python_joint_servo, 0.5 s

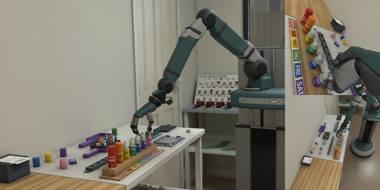R joints 46 40 111 -10 0, 468 -399 107, 2 -2 -100, 70 -72 2, 28, tips 15 26 124, 21 70 126, 4 68 125. Torso joints 736. Base. Camera 1925 463 487, -86 -50 -12, -50 86 -4
arm.servo_j([0.800, 0.701, 1.937, -0.166, -0.002])
arm.gripper.move(0.028)
arm.move_thumb(0.015, 0.026, 0.124)
arm.move_index(0.021, 0.070, 0.126)
arm.move_middle(0.004, 0.068, 0.125)
torso.move(0.736)
base.move(0.000, 0.000, 0.000)

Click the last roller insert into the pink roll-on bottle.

arm.servo_j([0.809, 0.665, 1.933, -0.127, -0.006])
arm.gripper.move(0.031)
arm.move_thumb(0.016, 0.023, 0.125)
arm.move_middle(0.004, 0.070, 0.125)
